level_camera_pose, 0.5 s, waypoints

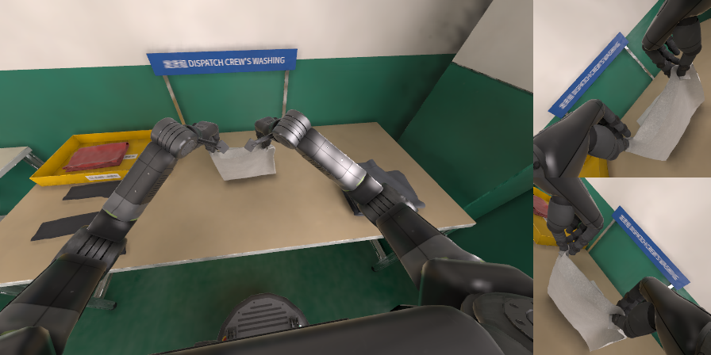R -12 394 512, -5 94 34, -46 -32 83, 0, tips 18 36 124, 22 53 126, 4 49 124, -13 48 121, -28 49 109. L -179 394 490, -5 94 33, -20 32 -93, 0, tips 10 -36 124, 21 -49 125, 2 -51 126, -13 -47 122, -28 -49 110. Base. Head -8 48. Camera 654, 0 75 66, 100 0 0
R497598378495594534454468583000t500500500i500500500m500500500r500500500l500500500 L455598372495594533480532407000t500500500i500500500m500500500r500500500l500500500 B500500500 E500500

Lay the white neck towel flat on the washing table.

R497598377494594534454467582000t501532484i497476489m500493496 L455598371495594534480532408000t509466484i497519490m502510494r500499500l500499500
